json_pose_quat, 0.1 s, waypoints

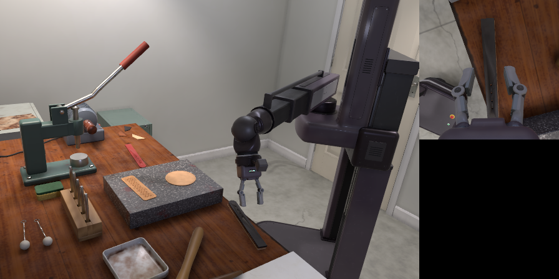R 268 771 89, -23 38 -90, 87 50 -1, 38. Camera 244 1585 589, 17 -91 -38, -98 -21 7
{"arm": {"position": [0.268, 0.771, 0.089], "rotation": [0.197, -0.489, -0.843, -0.110], "gripper": 0.038}}

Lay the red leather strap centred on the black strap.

{"arm": {"position": [0.318, 0.738, 0.090], "rotation": [0.184, -0.605, -0.762, -0.141]}}
